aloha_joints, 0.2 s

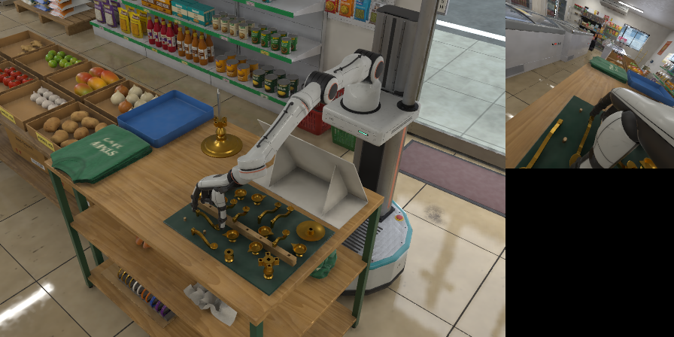R joints -7 75 35 -67 78 92, 896 -51 869, 22 -3 -97, 8 -100 5, 76, tips 21 -2 178, 21 127 179, 9 64 89, -14 60 80, -31 59 73. Torso joints 579. Base. Camera 1681 958 2041, -56 -56 -61, -70 71 -1
[-0.115, 1.312, 0.618, -1.166, 1.358, 1.601, 0.56, 0.021, -0.002, 0.178, 0.021, 0.127, 0.179, 0.009, 0.064, 0.089, -0.014, 0.060, 0.080, -0.031, 0.059, 0.073, 0.579, 0.000, 0.000, 0.000]

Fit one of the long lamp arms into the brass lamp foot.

[-0.113, 1.339, 0.581, -1.171, 1.365, 1.593, 0.45, 0.021, 0.007, 0.179, 0.022, 0.120, 0.180, 0.009, 0.064, 0.089, -0.014, 0.062, 0.079, -0.030, 0.059, 0.073, 0.579, 0.000, 0.000, 0.000]
